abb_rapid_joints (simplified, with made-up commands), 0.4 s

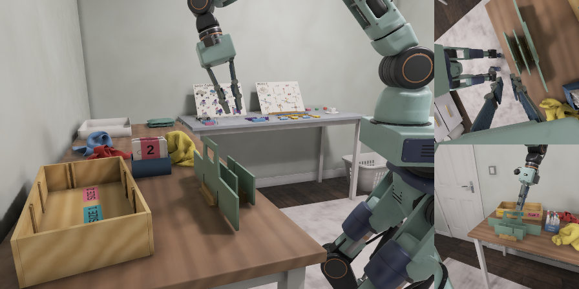R joints -2 31 1 83 5 83 -104, 495 53 236, -30 8 -95, 92 28 -26, 22. Torso joints 352. Base. Camera 424 890 328, 13 -96 -24, -99 -13 -2
MoveAbsJ [-2.5,31.3,0.9,83.2,5.3,82.6,-104.0], v10, fine, tool0;
g_MoveTo 22.0;
Set_torso [352.0];
Set_base [0.0,0.0,0.0];

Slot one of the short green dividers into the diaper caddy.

MoveAbsJ [5.4,33.3,5.9,83.4,17.5,81.0,-115.2], v100, fine, tool0;
